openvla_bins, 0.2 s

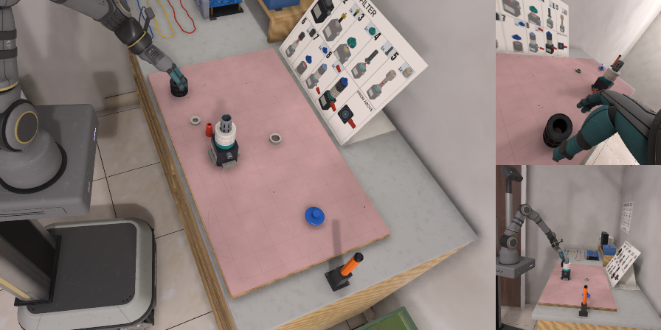R -206 -244 1055, 14 32 94, 72 62 -31, 74, tips 13 -4 105, 18 82 106, 3 83 106. Camera 856, 9 -54 -84

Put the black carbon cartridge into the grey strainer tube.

132 131 143 128 128 128 173 128 133 128 128 123 128 128 124 128
